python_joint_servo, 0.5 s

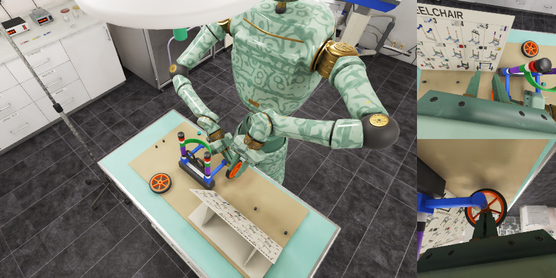R joints 58 22 -88 96 66 -32 -16, 418 102 88, 13 79 -60, -98 0 -21, 3. L joints 104 47 -113 125 69 -74 -78, 499 173 209, 52 -9 -85, -17 -99 0, 27. Torso joints 300. Base. Camera 878 424 958, -44 -44 -78, -69 73 -2
right.servo_j([1.016, 0.382, -1.541, 1.674, 1.155, -0.567, -0.274])
right.gripper.move(0.003)
left.servo_j([1.807, 0.826, -1.972, 2.174, 1.207, -1.300, -1.364])
left.gripper.move(0.027)
torso.move(0.300)
base.move(0.000, 0.000, 0.000)

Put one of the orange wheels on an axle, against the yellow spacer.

right.servo_j([1.024, 0.434, -1.551, 1.706, 1.182, -0.547, -0.309])
right.gripper.move(0.000)
